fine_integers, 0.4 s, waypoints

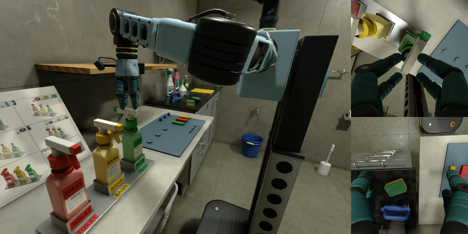R 348 -347 255, 0 0 -100, 0 100 0, 112, tips 19 -66 131, 19 66 131, -19 66 131, -19 -66 131. L 409 408 240, 0 0 -100, 54 -84 0, 23, tips 18 20 131, 19 -19 131, -19 -20 131, -19 19 131. Base. Camera 70 795 376, 39 -86 -34, -90 -43 4
34801,-34707,25466,4,-31393,-15,11170,1858,-6585,13116,1857,6570,13121,-1857,6570,13121,-1857,-6569,13121,40864,40791,24003,-30151,-8751,-87,2283,1831,1993,13079,1857,-1910,13095,-1857,-1993,13068,-1857,1932,13099,0,0,0

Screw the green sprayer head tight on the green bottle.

34783,-34717,25469,6,-31400,-8,11170,1858,-6583,13116,1857,6567,13122,-1857,6567,13123,-1857,-6567,13122,40858,40764,24001,-21826,-22632,-36,2212,1830,1958,13081,1857,-1950,13064,-1857,-1973,13066,-1857,1999,13096,-3,4,0
